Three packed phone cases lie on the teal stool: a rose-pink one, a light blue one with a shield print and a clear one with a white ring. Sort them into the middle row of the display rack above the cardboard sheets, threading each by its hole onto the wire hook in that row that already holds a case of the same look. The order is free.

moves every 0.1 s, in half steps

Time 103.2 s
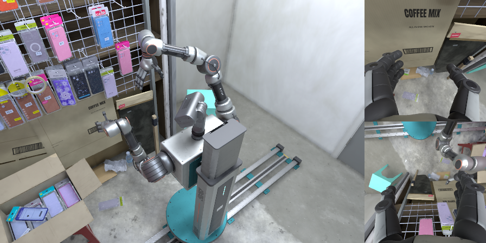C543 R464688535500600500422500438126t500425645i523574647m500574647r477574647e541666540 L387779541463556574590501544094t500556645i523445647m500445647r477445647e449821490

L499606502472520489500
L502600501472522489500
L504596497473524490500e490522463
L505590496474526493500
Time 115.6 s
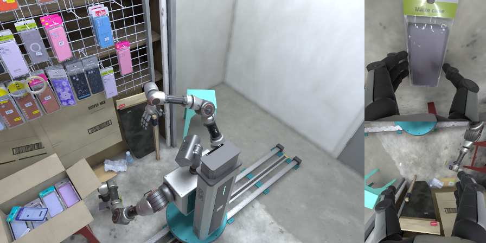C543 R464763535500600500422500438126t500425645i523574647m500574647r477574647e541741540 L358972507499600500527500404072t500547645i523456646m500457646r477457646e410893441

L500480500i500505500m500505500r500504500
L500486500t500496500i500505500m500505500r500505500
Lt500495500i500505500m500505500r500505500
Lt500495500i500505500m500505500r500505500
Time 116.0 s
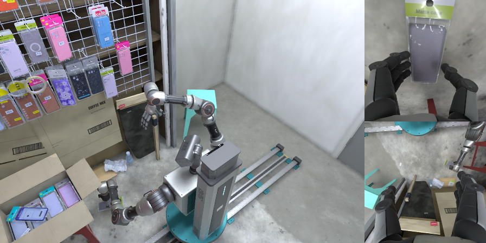C543 R464763535500600500422500438126t500425645i523574647m500574647r477574647e541741540 L358969506499600500527500404064t500543645i523461646m500461646r477461646e409893440

L500500500t500495500i500505500m500505500r500505500
Lt500495500i500505500m500505500r500505500
Lt500495500i500505500m500505500r500505500
Lt500495500i500505500m500505500r500505500
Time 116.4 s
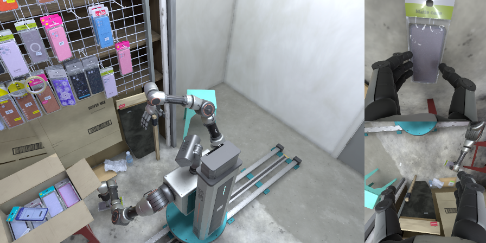C543 R464763535500600500422500438126t500425645i523574647m500574647r477574647e541741540 L358969506499600500527500404054t500538645i523466646m500467646r477466647e409893440

Lt500495500i500505500m500505500r500505500
Lt500495500i500504500m500505500r500505500
Lt500495500i500504500m500505500r500505500
Lt500495500i500504500m500505500r500505500
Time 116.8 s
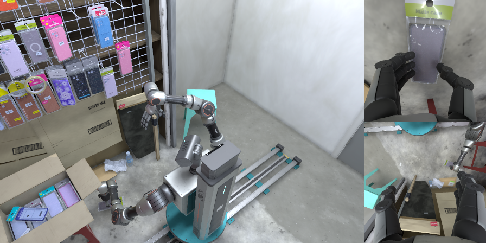C543 R464763535500600500422500438126t500425645i523574647m500574647r477574647e541741540 L358969506499600500527500404043t500533645i523471646m500472646r477472647e409893440

Lt500495500i500504500m500505500r500505500
Lt500495500i500504500m500504500r500505500
Lt500495500i500504500m500504500r500505500
Lt500495500i500504500m500504500r500505500
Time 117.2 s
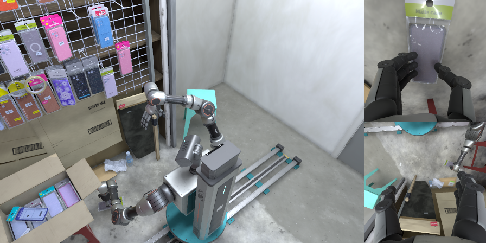C543 R464763535500600500422500438126t500425645i523574647m500574647r477574647e541741540 L358969506499600500527500404033t500528645i523476646m500477646r477478647e409893440

Lt500495500i500504500m500504500r500505500
Lt500495500i500504500m500504500r500505500
Lt500495500i500504500m500504500r500505500
Lt500495500i500504500m500504500r500505500
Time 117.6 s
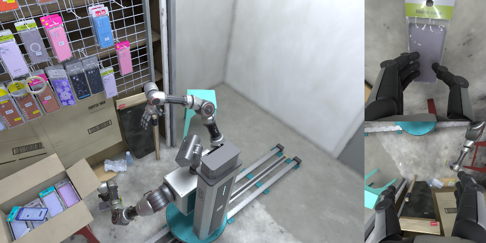C543 R464763535500600500422500438126t500425645i523574647m500574647r477574647e541741540 L358969506499600500527500404023t500522645i523480646m500482646r477483647e409893440

Lt500495500i500504500m500504500r500505500
Lt500495500i500504500m500504500r500505500
Lt500495500i500504500m500504500r500505500
Lt500495500i500504500m500504500r500505500
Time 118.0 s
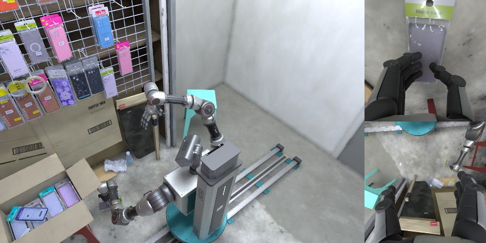C543 R464763535500600500422500438126t500425645i523574647m500574647r477574647e541741540 L358969506499600500527500404013t500517645i523485646m500486646r477489647e409893440

Lt500495500i500504500m500504500r500505500
Lt500495500i500504500m500505500r500505500
Lt500495500i500504500m500505500r500505500
Lt500499500i500500501m500499500r500498500
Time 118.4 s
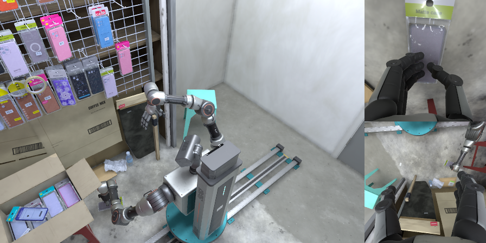C543 R464763535500600500422500438126t500425645i523574647m500574647r477574647e541741540 L358969506499600500527500404003t500512645i523489646m500491647r477494647e409893440

Lt500508500i500493500m500491500r500488500
Lt500514500i500487500m500485500r500483500
Lt500518500i500485500m500485500r500480500
Lt500520500i500483500m500483500r500484500
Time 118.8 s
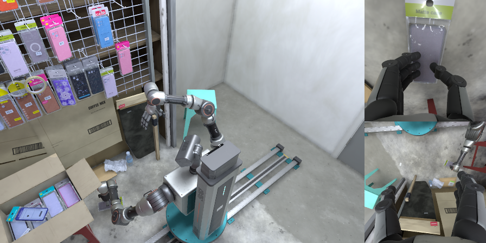C543 R464763535500600500422500438126t500425645i523574647m500574647r477574647e541741540 L358969506499600500527500404024t500522645i523479646m500480646r477480647e409893440

Lt500520500i500481500m500481500r500482500
Lt500521500i500479500m500479500r500479500
Lt500521500i500479500m500479500r500478500
Lt500520500i500481500m500480500r500479500
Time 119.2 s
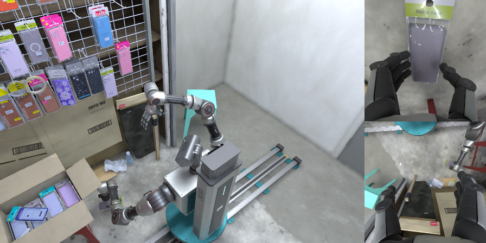C543 R464763535500600500422500438126t500425645i523574647m500574647r477574647e541741540 L358969506499600500527500404063t500541645i523460647m500460647r477461647e409893440

hold
hold
hold
hold
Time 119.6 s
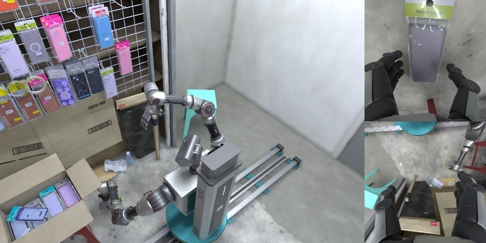C543 R464763535500600500422500438126t500425645i523574647m500574647r477574647e541741540 L358969506499600500527500404094t500557646i523445647m500444647r477445647e409893440

hold
hold
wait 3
L500512500
L499522502503500499500
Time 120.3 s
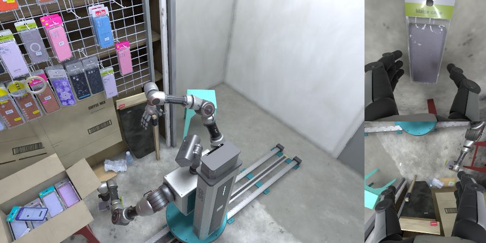C543 R464763535500600500422500438126t500425645i523574647m500574647r477574647e541741540 L358970506499600500527500404096t500558645i523445647m500444647r477444647e410893440

L499524502
L500520500502500501500
L500514500502500501500
L500512500
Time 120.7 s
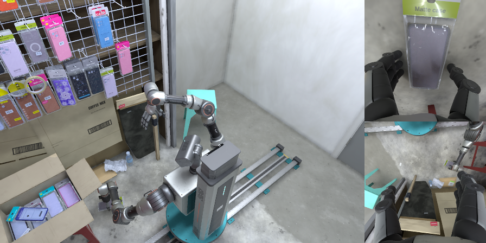C543 R464763535500600500422500438126t500425645i523574647m500574647r477574647e541741540 L358974507499600502527502404096t500558645i523445647m500444647r477444647e411894441

L500510500
L500510500
hold
hold
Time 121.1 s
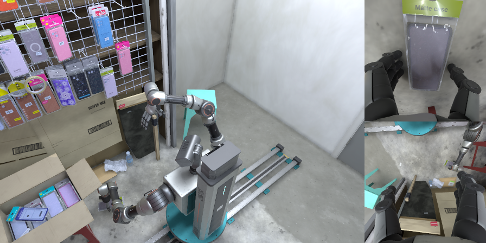C543 R464763535500600500422500438126t500425645i523574647m500574647r477574647e541741540 L358975507499600502527502404097t500558645i523445647m500444647r477444647e411894443

Lt500499500
hold
Lt500496500i500502500m500502500r500501500
L501506498500500500500t500494500i500504500m500505500r500504500
L501504498
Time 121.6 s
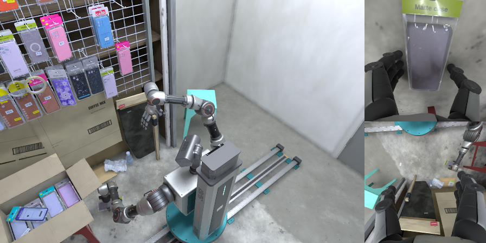C543 R464763535500600500422500438126t500425645i523574647m500574647r477574647e541741540 L358975507500600501527501404093t500557645i523446647m500447647r477445647e411894443

L501504498500500500500i500505500m500505500
Li500505500m500505500r500504500
Lt500496500i500505500m500505500r500504500
Lt500496500i500505500m500505500r500504500
Lt500495500i500505500m500505500r500505500
Li500505500m500505500r500505500
Lt500500501i500505500m500501500r500505500
Li500501500r500505500
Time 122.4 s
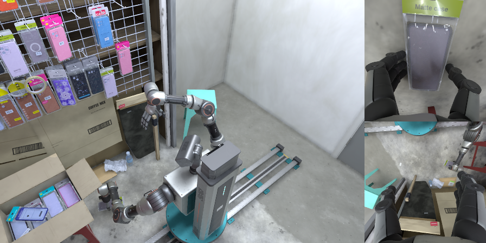C543 R464763535500600500422500438126t500425645i523574647m500574647r477574647e541741540 L358975507499600501528501404084t500554645i523453646m500452646r477452647e411894443

L501504498r500505500
Lr500501500
Lt500494500i500502500m500502500r500501500
Lt500491500i500504500m500504500r500502500
hold
Li500505500r500504500
Lm500504500
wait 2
L501502498
hold
L501500498
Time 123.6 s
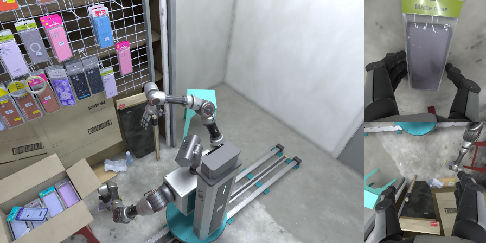C543 R464763535500600500422500438126t500425645i523574647m500574647r477574647e541741540 L358975507500600501527501404082t500553645i523453646m500453646r477453646e411894443

L501498498
L500496500
L500496500t500493500i500505500m500505500r500504500
L500496500r500504500
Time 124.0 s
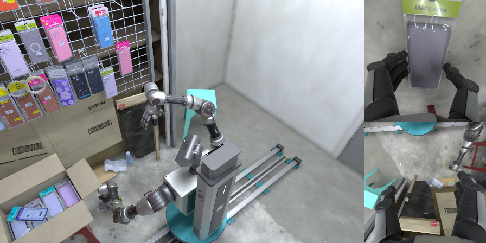C543 R464763535500600500422500438126t500425645i523574647m500574647r477574647e541741540 L358974507500600501528501404075t500548645i523456646m500456646r477456646e410894442

L502494501i500504500m500504500r500504500
L502492501t500495500i500504500m500504500
L500490500t500495500r500503500
L498490499t500495500i500504500m500503500r500503500
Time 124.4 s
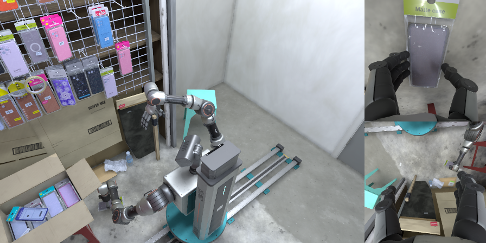C543 R464763535500600500422500438126t500425645i523574647m500574647r477574647e541741540 L358972507500600501527501404066t500543645i523460646m500460646r477459646e410893441

L500488500t500495500i500504500m500504500r500504500
L500490500i500505500m500505500r500504500
L498494499t500495500i500505500m500505500r500505500
Lt500495500i500505500m500505500r500505500
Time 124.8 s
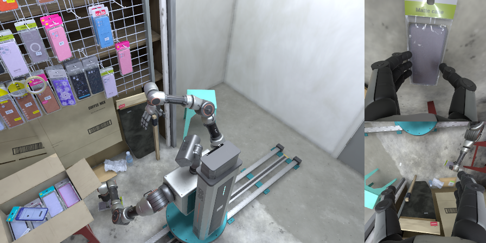C543 R464763535500600500422500438126t500425645i523574647m500574647r477574647e541741540 L358971507500600501527501404057t500539645i523465646m500465646r477464646e410893441

L500500500t500495500i500505500m500505500r500505500
Lt500495500i500505500m500505500r500505500
Lt500495500i500505500m500505500r500505500
Lt500502500i500496500m500496500r500497500
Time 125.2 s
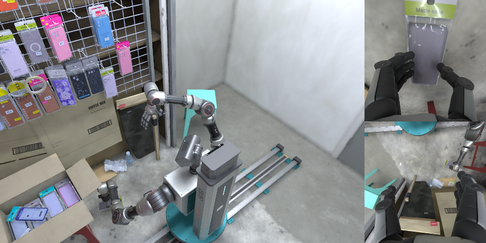C543 R464763535500600500422500438126t500425645i523574647m500574647r477574647e541741540 L358971507500600501527501404047t500534645i523470646m500469646r477469647e410893441

L500498500t500509500i500489500m500489500r500490500
L500496500t500511500i500487500m500487500r500488500
L500496500
hold
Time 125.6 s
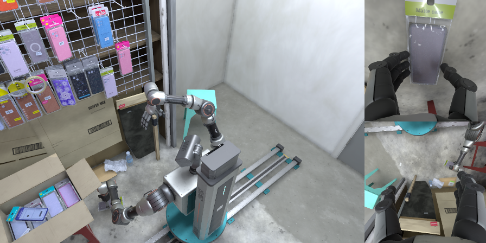C543 R464763535500600500422500438126t500425645i523574647m500574647r477574647e541741540 L358970507500600501528501404068t500543645i523458647m500458647r477458647e410893440

hold
hold
R501520512504498502500t500502500i500498500m500498500r500498500e512504524 L499500502500502500500t500502500i500498500m500498500r500498500
R501540523506496506500t500507500i500492500m500492500r500492500e526506550 L500502504498502499500t500508500i500492500m500493500r500492500
R504558536507494508500t500512500i500488500m500488500r500488500e538506556 Lt500513500i500487500m500488500r500487500
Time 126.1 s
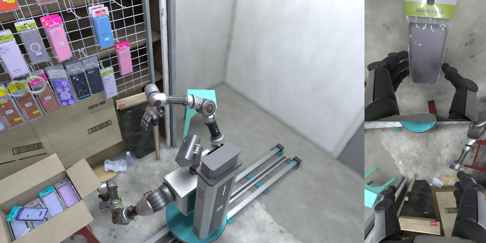C543 R464768538498600503422500437126t500427645i523571647m500571647r477571647e543742546 L358970507500600500527500404073t500546645i523455647m500455647r477455647e410893441

R505570541508492511500t500511500i500489500m500489500r500489500e541514567 L500504500i500489500r500489500
R503576545510490512500t500509499i500489499m500489499r500489499e538524574 L501508498
R502580547512490511500t500507499i500489499m500489499r500489499 L500510500
R504578543512492511500t500506500i500489500m500489500r500489500 L500510500
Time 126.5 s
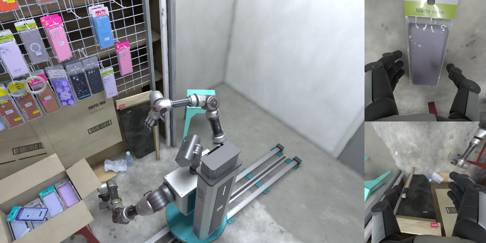C543 R464784547490599510427499432099t500439645i523556647m500556647r477556647e551746560 L358972507500600500527500404093t500556645i523445647m500445647r477445647e410893442

R505578541510492512500t500506500i500488500m500488500r500488500e537518545 L500512500
R503582540510490512500t500507500i500487500m500487500r500487500e535518541 L500514500
R503582538510488512500t500509500i500488500m500488500r500488500e530520541 L500512500
R502582535510488512500t500510500i500488500m500488500r500488500e527522539 L500508500
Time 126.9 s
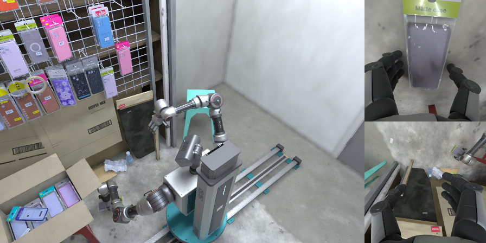C543 R465802556480597516433499426078t500446645i523542646m500542646r477542646e559750570 L358974507500600500527500404094t500557645i523445647m500445647r477445647e410893443

R501584532508488511500t500510500i500488500m500488500r500488500e523526537 L500508500t500495500i500503500m500503500r500503500
R501586528508488511500t500510500i500488500m500488500r500488500e519526537 Lt500493500i500505500m500505500r500505500
R502588526508488511500t500510500i500488500m500488500r500488500e515528535 Li500505500m500505500
R501588523506488510500t500510500i500488500m500488500r500488500e509530534 L500500500t500497500i500505500m500505500r500505500
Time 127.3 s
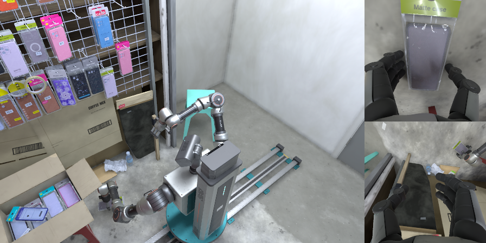C543 R465821563471593520440498420054t500456645i523528647m500528647r477528647e563756578 L358975507500600500527500404085t500552645i523448647m500449646r477448647e411893444

R499588520506486510500t500511500i500488500m500488500r500488500e505532534 Li500505500m500505500r500505500
R499588515506484510500t500512500i500490500m500490500r500490500e500534534 Lt500504500i500505500m500505500r500505500
R498590512506484510500t500512500i500495500m500495500r500495500e497538535 Li500505500m500501500r500505500
R497592510506486510500t500513500i500496500m500496500r500496500 Li500499500r500505500
